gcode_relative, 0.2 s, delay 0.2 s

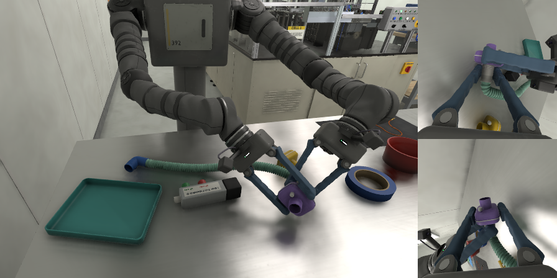R 744 215 929, 55 64 -53, -16 -55 -82, 52. L 715 234 925, 33 -66 -68, -50 -73 46, 27. Camera 1079 -8 1306, -84 8 -54, 8 100 2

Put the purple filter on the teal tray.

T1 G91 G1 X0.0 Y0.0 Z0.0 A0.0 B0.0 C0.0 S42.1
T2 G91 G1 X-10.1 Y6.1 Z-2.4 A0.0 B0.0 C0.0 S0.0
